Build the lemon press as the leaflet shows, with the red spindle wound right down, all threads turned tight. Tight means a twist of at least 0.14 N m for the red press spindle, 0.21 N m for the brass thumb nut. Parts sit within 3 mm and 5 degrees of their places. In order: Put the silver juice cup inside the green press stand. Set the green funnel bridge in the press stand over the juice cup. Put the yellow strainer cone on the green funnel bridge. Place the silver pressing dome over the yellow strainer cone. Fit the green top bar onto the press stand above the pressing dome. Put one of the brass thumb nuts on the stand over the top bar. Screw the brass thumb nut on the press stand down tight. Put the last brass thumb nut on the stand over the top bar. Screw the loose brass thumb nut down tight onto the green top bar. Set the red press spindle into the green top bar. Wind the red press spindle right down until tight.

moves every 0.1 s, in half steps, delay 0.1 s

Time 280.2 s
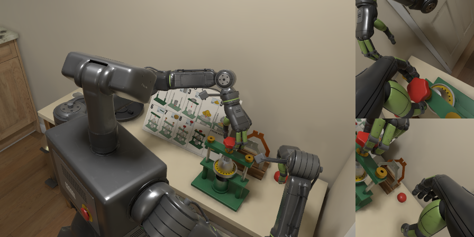C538 R595676413512598517520480596062t515508624i521585625m504585625r487586622l472588609e570691337 L560678445499600500450500587049t514485624i524422625m506422625r490458556l478458551e480646485

L496498502502452500500t501506500i500494500m500493500r500501502l500501502
L498498500502420500500r500501504l500502505
L496496500500408498500t501503500m500498500l500501504
L496496498498410498500r500501506
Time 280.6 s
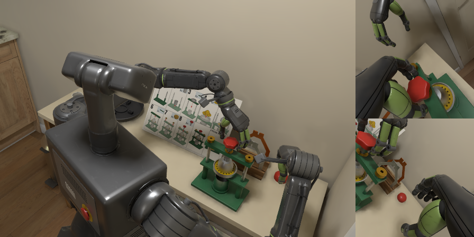C538 R595676413512598517520480596062t515508624i521585625m504585625r487586622l472588609e570691337 L560679446499600501419499558060t514491624i524416625m506415625r490459559l478460554e475644489

L496496498498410498500l501502503e494482503
L498498500498406500500r500500504l501502503
L500498500498404500500r500500502l501501503
L500498500500398500500r500500502
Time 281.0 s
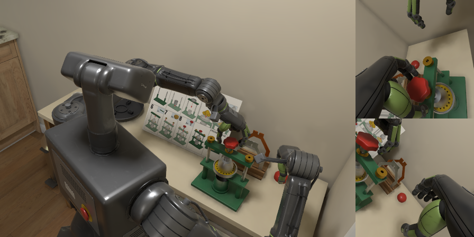C538 R595676413512598517520481596062t515508624i521585625m504585625r487586622l472588609e570691337 L560679446499600500400499495061t515491624i524415625m506416625r490460564l479462557e472639490

L498498500500394500500
L496498500500392500500l500500501
L496498500500392502500e571472432
L496498498500392502500e566446421
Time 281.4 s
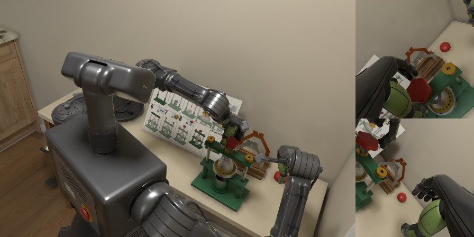C538 R595676413512598517520481596062t515508624i521585625m504585625r487586622l472588609e570691337 L560679446500600500431500427061t515491624i524415625m506416625r490460566l479461559e484635482

L498496500500390502500e561444415
L498496502500392500500
L496498502500392500500e554502420
L494502499500392502500e545486413
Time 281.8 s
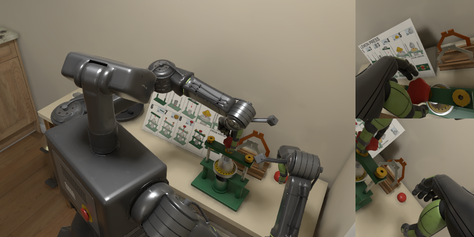C538 R595676412512598517520480596062t515508624i521585625m504585625r487586622l472588609e570691337 L560678446500600500505500400061t515491624i524415625m506416625r490460566l479462559e496626465

L494498499500402502500e537472412
L496494500502440500500
L496494500500480498500
hold
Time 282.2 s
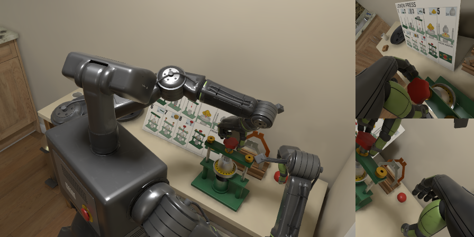C538 R596676412512598517520480596062t515508624i521585625m504585625r487586622l472588609e570691337 L560678446499600501558501418061t515491624i524415625m506416625r490460566l479462559e503623450

L496498503
Lt500492500i500507500m500507500
Lt500488500i500512500m500512500
Lt500498500i500501500m500501500
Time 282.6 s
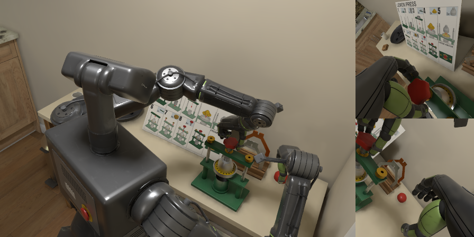C538 R595676413512598517520480596062t515508624i521585625m504585625r487586622l472588609e570691337 L560678447500600500558500418054t515488624i524419625m506419625r490460566l479462559e503623450

Lt500495500i499499500m500499500r500500499l500499500
Lt501489499i499502500m500502499r500500497l501499498
Lt501482497i499507499m500507498
Lr500500497l501500497
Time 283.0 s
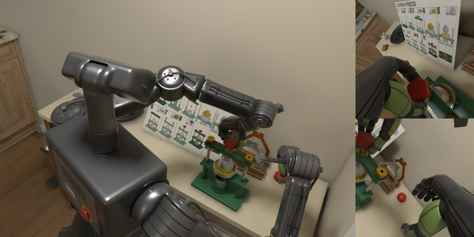C538 R595676412512598517520480596062t515508624i521585625m504585625r487586622l472588609e570691337 L560678446500600500557500418048t515485624i523422626m506422625r490460564l479461558e503623450

Lt501480496i499510498m500509498r500500497
L494498503500510500500l500500498
L494498503500548500500r500500497l500500498e486500535
L494498503500588500500l500499498
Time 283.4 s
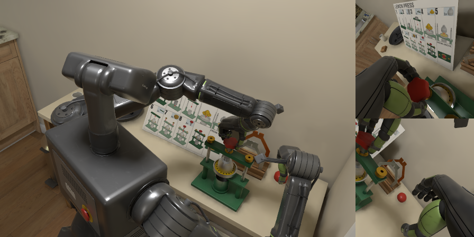C538 R596676412512598517520480596062t515508624i521585625m504585625r487586622l472588609e570691337 L560678446500600500552500414046t515484624i523423625m506423624r490460561l479461555e503623451

L494498503500606500500r500499497l500499498e457492573
L496498503502610498500
L496498503500610498500i500508499r500499498l500499498
L496498503500610500500
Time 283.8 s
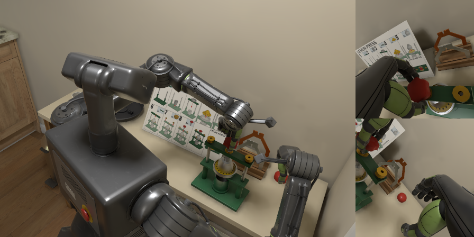C538 R595676413512598517520480596062t515508624i521585625m504585625r487586622l472588609e570691337 L560679446500600500478500402046t516484624i523423625m506424624r490459558l479460553e495621465

L498498504500610500500
L498498502500610498500t499480496r499499499l500499499
L498498502500612498500
L498498502500610498500
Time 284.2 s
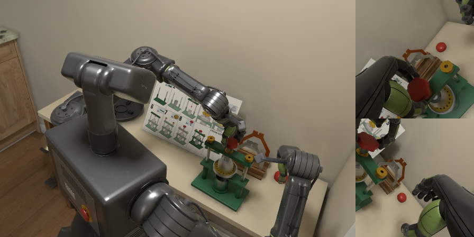C538 R595676413512598517520480596062t515508624i521585625m504585625r487586622l472588609e570691337 L560679446499600499415499448046t516484624i524423625m507423625r490458557l478458551e481623481

L498498502500602498500i499509499r500498499
L498498502500592498500
L498498502500588498500
L498498502498588498500
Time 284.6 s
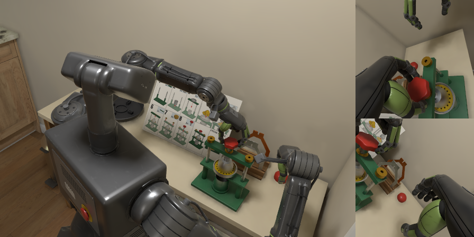C538 R595676413512598517520480596062t515508624i521585625m504585625r487586622l472588609e570691337 L560679446499600500402499518046t516483624i524422625m507423625r490457556l478458551e471631490

L498498502498590500500e519554494
Re500500504 L498498502500594500500e543574477
L496500500500594500500
L496500500498564498500
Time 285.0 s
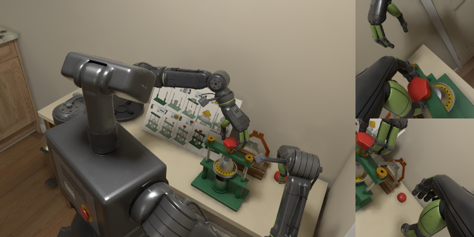C538 R595676413512598517520480596062t515508624i521585625m504585625r487586622l472588609e570691337 L560679446499600501433499575046t516483624i524422625m507422625r490457556l478458551e475643489

L496498500498528500500
hold
L496498500500500500500
hold
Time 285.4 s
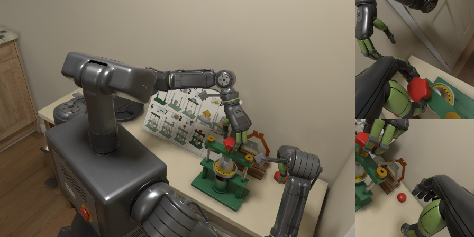C538 R595676413512598517520480596062t515508624i521585625m504585625r487586622l472588609e569691337 L560679446499600500450500587046t515483624i524422625m506422625r490457556l478458551e480646485

Lt500485498i499508499m500508499
L498498500500498500500t500494500i500503500m500503500
Lt500501500i500499500m500499500
L496500502500494500500t500503500i500497500m500497500
L496500502500484500500t500504500i500495500m500495500
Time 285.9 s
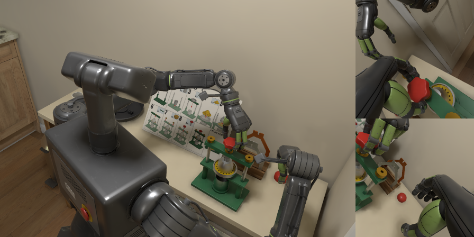C538 R595676413512598517520480596062t515508624i521585625m504585625r487586622l472588609e569691337 L560679445499600500449500586048t515484624i524422625m507422625r490457556l478458551e480646485

L496498502500454500500t500507500i500493500m500493500r500501502l500500502
L496496500500424500500t500505500i499496500m500496500r500502506l501502505
L496496500500410500500i499499500m500499500r500502504l501503505
L496496498500408500500r500502506l501502505
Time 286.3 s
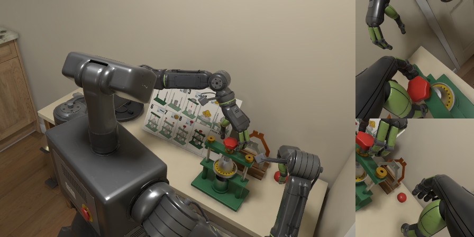C538 R596676413512598517520481596062t515508624i521585625m504585625r487586622l472588609e569691337 L560679446499600500425499566061t515491624i524415625m507415625r490458558l478459553e475645489

L496498498500410500500r500501505l500500503
L498498498500408498500l500500502e507478495
L498498500498404498500l500500502
L498498500498400500500r500500501
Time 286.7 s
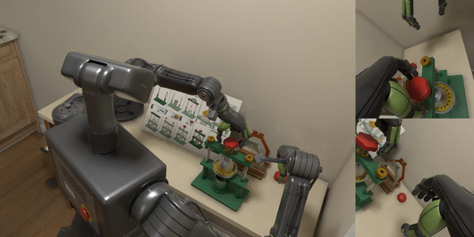C538 R595676413512598517520480596062t515508624i521585625m504585625r487586622l472588609e570691337 L560679446499600500400499505061t515491624i523415625m507416625r490460565l478460558e472638490

L500496500500394500500
L498496500500392500500
L498498498500390500500e573476432
L498498498500390502500e568450421
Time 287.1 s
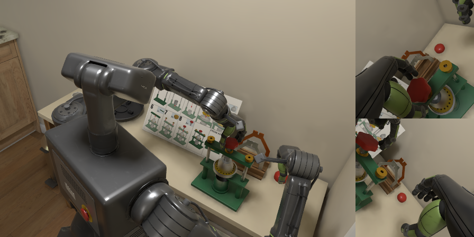C538 R595676413512598517520481596062t515508624i521585625m504585625r487586622l472588609e570691337 L560679446500600499424500435061t515491624i523415625m507416625r490460566l478461559e483634482

L496498500500392502500e560444417
L496496502500392502500e556476418
L496498502500390500500e556504418
L494500499500392502500e546494415
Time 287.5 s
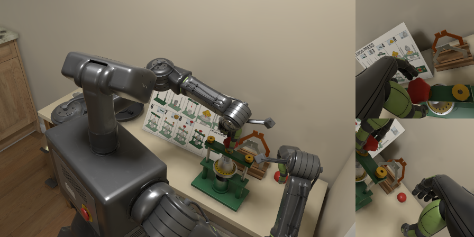C538 R595676412512598517520480596062t515508624i521585625m504585625r487586622l472588609e569691337 L560679446500600500494500400061t515491624i523416625m507416625r490460566l478461559e496626465

L494500499500400502500e537472410
L498494500502438498500
L498494500500476498500
hold
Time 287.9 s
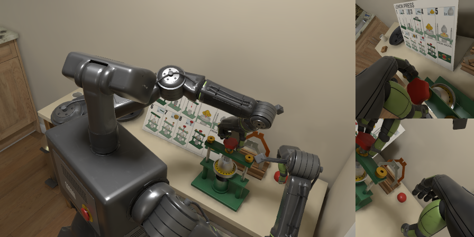C538 R596676413512598517520481596062t515508624i521585625m504585625r487586622l472588609e569691337 L561679446500600501557501418061t515491624i523416625m507416625r490460566l478461559e504623450

hold
hold
hold
Lt500488500i500512500m500512500
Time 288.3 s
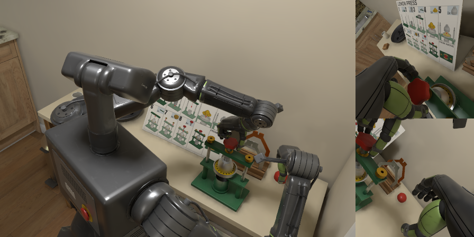C538 R595676413512598517520481596062t515508624i521585625m504585625r487586622l472588609e569691337 L560679447500600500559500419061t515491624i523416625m507416625r490460566l478461559e504623450

hold
Lt500499500i500500499m499500500
Lt501495499i500499499m500500499r500500499l501500499
Lt501487498i499503499m500504498r500500497l501500497
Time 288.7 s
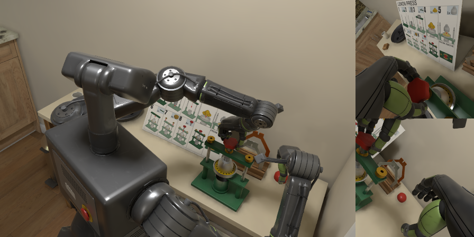C538 R595676413512598517520480596062t515508624i521585625m504585625r487586622l472588609e569691337 L560679446500600500559500419049t515486625i524423626m507422626r490460566l478461559e504623450

Lt501481497i499508499m500508498
Lr500500497
Lt501481497i500509499m500510498r500500497l500500498
L494498503500524500500l500500498
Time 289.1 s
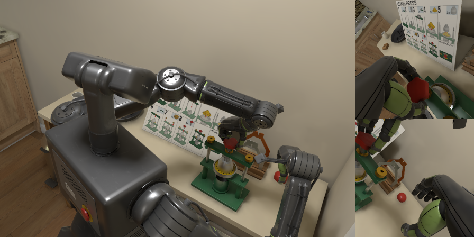C538 R596676412512598517520480596062t515508624i521585625m504585625r487586622l472588609e569691337 L561679446500600500559500419047t515484624i523422625m506422625r490460563l479461557e504623450

L494498503500566500500r500500497l500499498e478500550
L496498502500598498500m499508498r500500497l501499498
L496498502500608498500e457500577
L496498502500610500500t500480496r500499498l500499498
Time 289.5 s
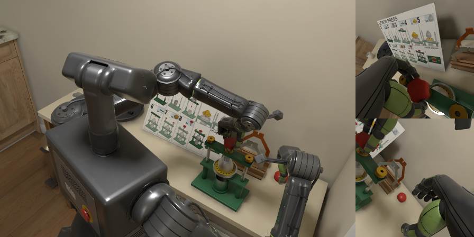C538 R596676412512598517520480596062t515508624i521585625m504585625r487586622l472588609e569691337 L560679446500600500521500402046t516485624i524424625m507423625r490460559l479460554e499622459

L498498502500610500500
L498498502500612500500
L496498502500612498500r500499499l500499499
L496498502500610498500e432516566
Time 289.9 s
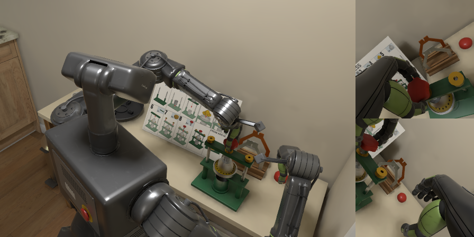C538 R595676413512598517520480596062t515508624i521585625m504585625r487586622l472588609e569691337 L560679446499600500445499417046t516485624i524423625m506423625r490459558l479459552e487622475

L498498502500610498500
L498498502500606498500r499499499
L496498502500598498500
L498498502500592500500
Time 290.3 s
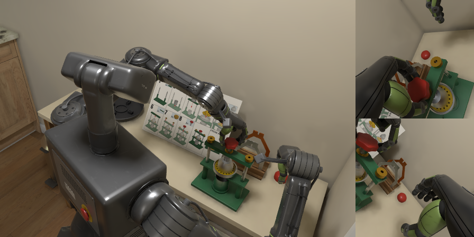C538 R595676413512598517520480596062t515508624i521585625m504585625r487586622l472588609e569691337 L560679445499600500402499481046t516484624i524423625m506423625r490458557l478458551e474627487

L498498502500588500500
L498498502498584498500
L498498502498588498500t498481497m500509498r500499499
Re500500504 L498498502500594500500e543572475
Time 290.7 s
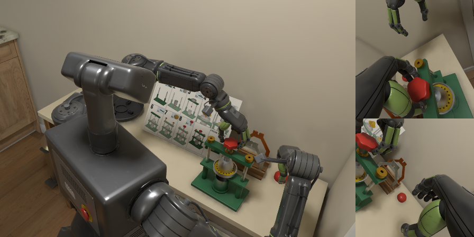C538 R595676413512598517520480596062t515508624i521585625m504585625r487586622l472588609e569691337 L560679445499600501410499544046t516484624i524422625m506423625r490458556l478458551e471636490

L498498502498588500500
L498498502498552500500
hold
hold
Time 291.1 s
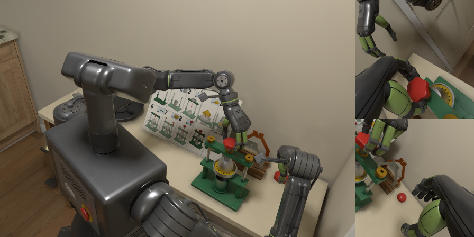C538 R596676413512598517520480596062t515508624i521585625m504585625r487586622l472588609e569691337 L560679445499600500447499585046t515484624i524422625m506422625r490457556l478458551e479646486

hold
Lt499488498i499506499m500506499
L498498502500498500500t500497500i500502500m500502500
L498498500500494500500t500502500i500499500m500499500
L498498500500484500500t500504500i500496500m500497500
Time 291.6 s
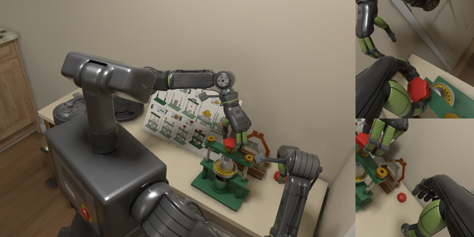C538 R595676413512598517520480596062t515508624i521585625m504585625r487586622l472588609e569691337 L560679445499600500447499585047t515484624i524422625m506422625r490457556l478458551e479646486

L496498502500454500500t500507500i500494500m500494500r500501501l500500501
L496498500500424500500i500494500m500494500r500502504l500502503
L494498499500410498500t500503500i500497500m500497500l501503504
L494496497500408498500r500501506l500501504
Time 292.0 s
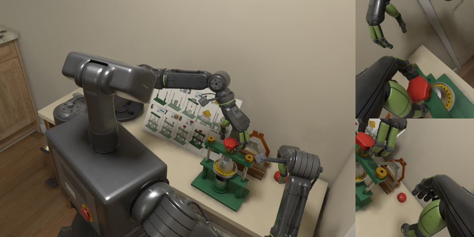C538 R596676413512598517520480596062t515508624i521585625m504585625r487586622l472588609e569691337 L560680446499600501423499564059t515490624i524416625m506416625r490458557l478458552e474644489

L496496498498408500500r500501505l500500502e502478498
L500498498498408500500r500500504l500500502
L500500498500406500500r500500502
L500498500500400500500r500500502l500500502
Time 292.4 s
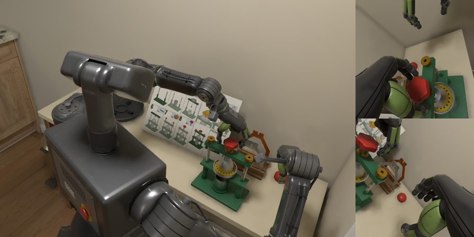C538 R595676413512598517520480596062t515508624i521585625m504585625r487586622l472588609e569691337 L560679445499600500400499502061t515491624i524415625m506415625r490460564l478460556e473639490

L498496500500394500500r500500502e558472455
L498498500500392500500
L498498500500390500500l501500501e571480432
L496496500500390500500e566458423
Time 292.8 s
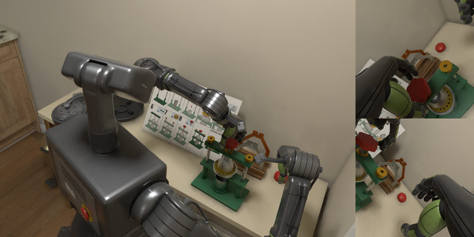C538 R595676413512598517520481596062t515508624i521585625m504585625r487586622l472588609e569691337 L560680446500600500426499433061t515491624i524415625m506415625r490460566l478460558e484634481

L496498500500392502500e558448416
L496496502500392500500l500501501
L496498502500392500500e552504422
L494500499500392502500e547490413
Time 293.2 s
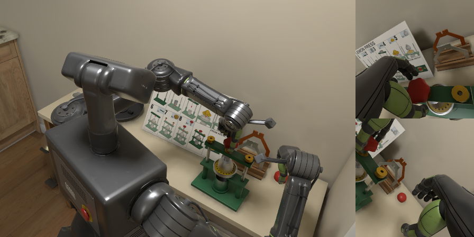C538 R595676412512598517520481596062t515508624i521585625m504585625r487586622l472588609e569691337 L561679446500600500497500400061t515491624i524415625m506415625r490460566l479460559e497627465

L494498499502400502500e537472408
L496494500502436500500
L498494500500476498500
hold
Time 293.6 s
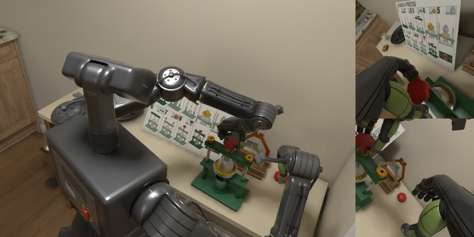C538 R596676412512598517520480596062t515508624i521585625m504585625r487586622l472588609e569691337 L560679446499600501560502420061t515491624i524415625m506415625r490460566l478461560e504623449

hold
hold
hold
Lt500488500i499512500m500512500
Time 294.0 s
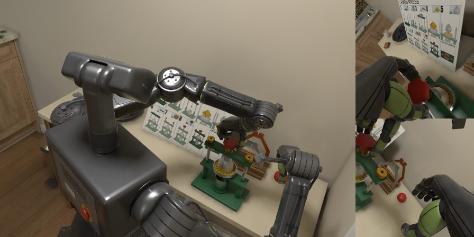C538 R595676413512598517520481596062t515508624i521585625m504585625r487586622l472588609e569691337 L560679447500600501561501421061t515491624i524415625m506415625r490460566l478461560e504624449

hold
Lt500498500i500501500m500501500
Lt500494499i499500500m500500499r500500499l501500499
Lt501486498i499504499m500504498r500500497l501500497
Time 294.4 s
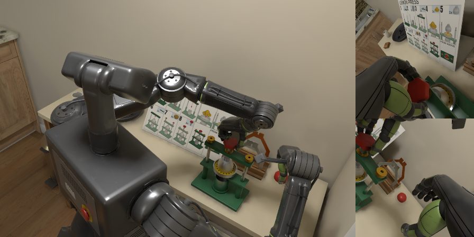C538 R595676413512598517520480596062t515508624i521585625m504585625r487586622l472588609e569691337 L560679446500600501561501421050t515486625i524422625m506421626r490460566l478461560e504624449

Lt501481497i499508499m500507498
L494498501500524500500t501483497r500500497l501500497
L494498503500566500500t501481497i500510499m500510498r500500497l501499498e478498550
L494498503500598500500l501499498e465502574
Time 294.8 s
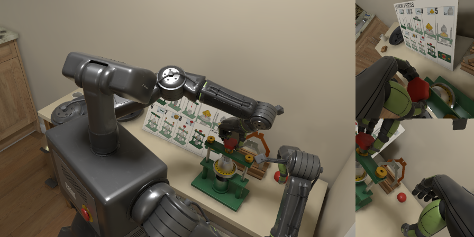C538 R596676412512598517520480596062t515508624i521585625m504585625r487586622l472588609e569691337 L561679446499600501550501413046t516484624i523422625m506422625r490460563l479461556e503623450

L496498503500608498500r500500497l500500498e456500579
L498498504500610498500i499508499m500508499l500500498
L498498502500608500500r500499497l500500498
L498498502500608500500
